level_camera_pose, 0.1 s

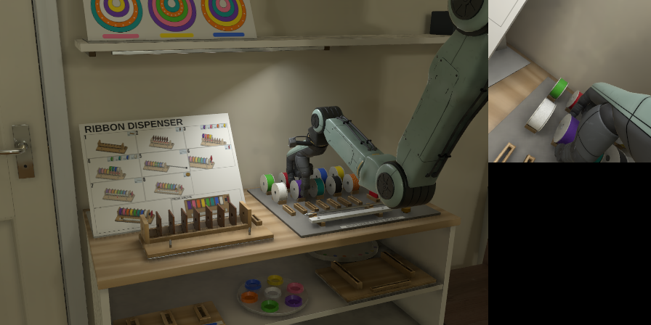R 163 497 1439, 0 100 0, -34 0 94, 33, tips 20 19 148, 20 91 150, 8 52 85, -13 48 75. Base. Camera 542, 0 28 96, 100 0 0
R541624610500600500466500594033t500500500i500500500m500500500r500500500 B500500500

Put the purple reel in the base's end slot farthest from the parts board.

R541619610500600500466500594018t501514498i502488498m500500496r500500497
